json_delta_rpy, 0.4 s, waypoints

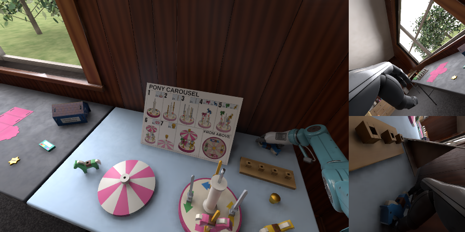R 436 -642 16, 36 -33 -87, 67 74 0, 48, tips 15 4 124, 16 91 126, 6 43 74. L 388 484 256, 57 31 -76, -67 -36 -65, 38, tips 15 -20 125, 21 -74 126, 4 -74 126. Base. Head -22 41. Camera 136 -31 639, 70 -28 -66, -37 -93 0

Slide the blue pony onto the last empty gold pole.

{"right": {"position": {"x": 0.0, "y": 0.0, "z": 6.9}, "grip": 0.31, "thumb": {"thumb_x": 0.8, "thumb_y": 17.0, "thumb_z": -0.1}, "index": {"index_x": 0.8, "index_y": -16.9, "index_z": -0.3}, "middle": {"middle_x": 0.0, "middle_y": 0.1, "middle_z": -5.4}}, "left": {"thumb": {"thumb_x": -0.1, "thumb_y": -0.1, "thumb_z": 0.0}, "index": {"index_x": 0.0, "index_y": -0.1, "index_z": 0.0}, "middle": {"middle_x": 0.0, "middle_y": -0.1, "middle_z": 0.0}}, "base": {"forward": 0.0, "left": 0.2, "turn_left": 0.0}}
